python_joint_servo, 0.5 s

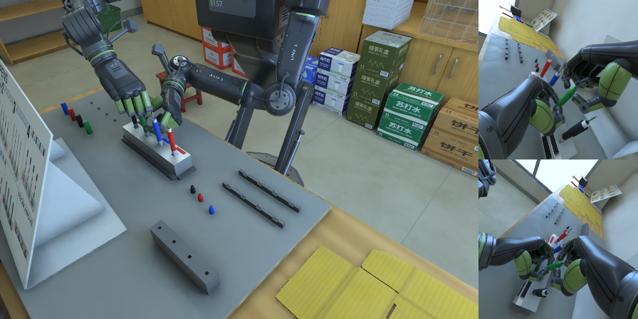R joints 81 26 -82 84 99 -59 -27, 508 -2 941, -3 1 -100, 18 98 1, 8, tips 17 31 106, 18 63 108, 6 44 74, -10 40 66, -21 39 59. L joints 28 3 -64 99 -46 -97 150, 510 -4 898, 88 -27 -39, -30 -96 0, 0, tips 18 -36 107, 18 -56 109, 6 -46 62, -10 -43 56, -22 -42 51. Torso joints 410. Base. Camera 917 565 1361, -62 -42 -66, -54 84 -3
right.servo_j([1.410, 0.460, -1.432, 1.458, 1.731, -1.037, -0.474])
right.gripper.move(0.008)
right.move_thumb(0.017, 0.031, 0.106)
right.move_index(0.018, 0.063, 0.108)
right.move_middle(0.006, 0.044, 0.074)
right.move_ring(-0.010, 0.040, 0.066)
right.move_little(-0.021, 0.039, 0.059)
left.servo_j([0.483, 0.048, -1.126, 1.728, -0.805, -1.699, 2.614])
left.gripper.move(0.000)
left.move_thumb(0.018, -0.036, 0.107)
left.move_index(0.018, -0.056, 0.109)
left.move_middle(0.006, -0.046, 0.062)
left.move_ring(-0.010, -0.043, 0.056)
left.move_little(-0.022, -0.042, 0.051)
torso.move(0.410)
base.move(0.000, 0.000, 0.000)

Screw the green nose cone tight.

right.servo_j([1.407, 0.457, -1.427, 1.449, 1.742, -1.047, -0.500])
right.gripper.move(0.000)
right.move_thumb(0.017, 0.036, 0.106)
right.move_index(0.019, 0.057, 0.108)
right.move_little(-0.021, 0.040, 0.059)
left.servo_j([0.483, 0.047, -1.125, 1.726, -0.803, -1.698, 2.616])
left.move_thumb(0.021, -0.062, 0.088)
left.move_index(0.026, -0.031, 0.086)
left.move_middle(0.006, -0.045, 0.062)
left.move_little(-0.022, -0.042, 0.050)
